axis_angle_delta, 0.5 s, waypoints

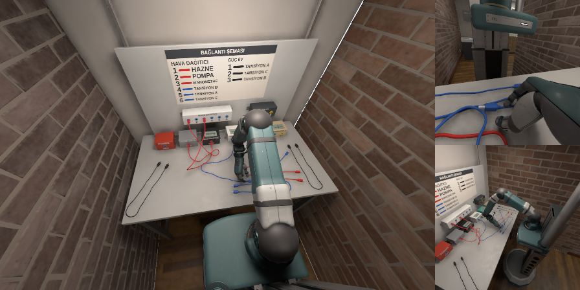R 399 -51 15, -37 -43 -82, -77 64 1, 13, tips 15 27 124, 15 66 126, 6 43 75. Base. Head -7 50. Camera 16 164 811, 64 -8 -77, -12 -99 0

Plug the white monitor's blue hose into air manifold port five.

position: -0.4 0.1 -0.3; rotation: -0.27 -0.86 0.44 0.2; gripper: 0.4; thumb: 0.0 0.8 0.0; index: 0.0 -0.2 0.0; middle: 0.0 0.0 0.0
base: 0.0 0.0 0.0
